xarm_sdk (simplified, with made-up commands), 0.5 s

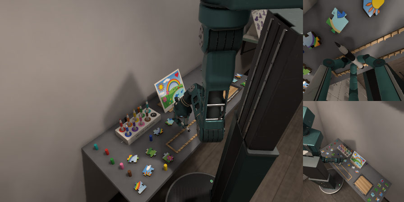R 161 -190 66, -4 7 -100, -99 14 5, 14, tips 0 -14 151, 17 10 153, -11 6 151. Base. Camera 204 564 873, 12 -76 -64, -99 -11 -7
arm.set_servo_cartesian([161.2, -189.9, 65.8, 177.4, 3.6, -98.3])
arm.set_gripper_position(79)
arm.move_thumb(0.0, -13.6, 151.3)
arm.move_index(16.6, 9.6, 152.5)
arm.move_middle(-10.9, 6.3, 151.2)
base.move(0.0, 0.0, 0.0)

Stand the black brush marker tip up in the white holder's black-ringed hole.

arm.set_servo_cartesian([264.3, -240.1, 102.8, 206.3, -11.7, -96.2])
arm.set_gripper_position(0)
arm.move_thumb(0.0, -6.6, 148.3)
arm.move_index(1.6, 1.6, 145.5)
arm.move_middle(-1.9, 3.3, 147.2)
base.move(0.3, 0.0, 0.0)
